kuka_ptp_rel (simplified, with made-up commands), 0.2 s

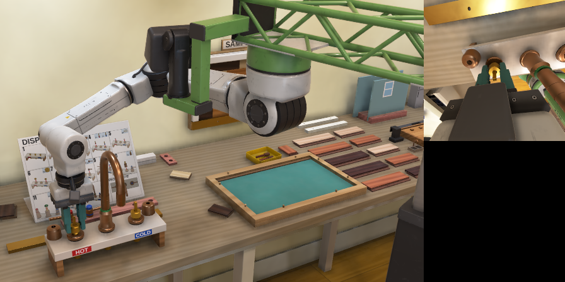R joints 6 90 -108 92 -91 72 -75, 694 312 903, 0 0 -100, -31 -95 0, 26. Torso joints 442. Base. Camera -320 948 1670, 60 -68 -41, -74 -67 3

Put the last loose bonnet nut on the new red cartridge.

PTP_REL {A1 0.00, A2 -0.08, A3 -0.07, A4 -0.11, A5 -0.05, A6 -0.07, A7 -0.09}
GRIP(0.0)
